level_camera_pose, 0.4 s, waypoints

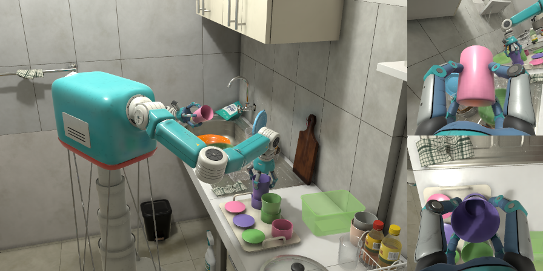R 225 802 1412, -4 97 22, 84 15 -52, 66, tips 0 -39 123, 39 0 123, 0 40 123, -39 0 123. L -22 679 1846, 82 -18 -54, -57 -25 -78, 62, tips 0 39 122, 35 0 122, 0 -36 122, -38 0 123. Base. Camera 921, 0 39 92, 100 0 0
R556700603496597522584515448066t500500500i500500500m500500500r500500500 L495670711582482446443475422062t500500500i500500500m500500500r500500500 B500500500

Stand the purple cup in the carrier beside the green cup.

R556708603496597522584515448052t500503499i495501499m500495499r505501499 L495670711582482446443475422046t499491498i491497497m493518495r520497495
